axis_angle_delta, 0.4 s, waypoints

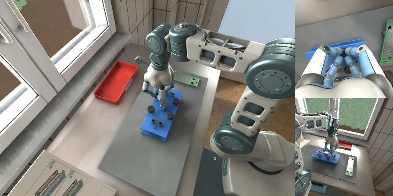R 533 -10 1028, 0 -1 -100, -80 -60 0, 17, tips 0 -19 157, 18 0 157, 0 18 157, -18 0 157. Base. Camera 380 379 1570, 27 -52 -81, -89 -45 -2

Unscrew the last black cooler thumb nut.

position: 0.0 0.0 -0.7; rotation: 0.00 0.01 1.00 56.5; gripper: 0.1; thumb: 0.0 0.4 -0.2; index: -0.7 0.0 -0.3; middle: 0.0 -0.7 -0.3; ring: 0.7 0.0 -0.3
base: 0.0 0.0 0.0
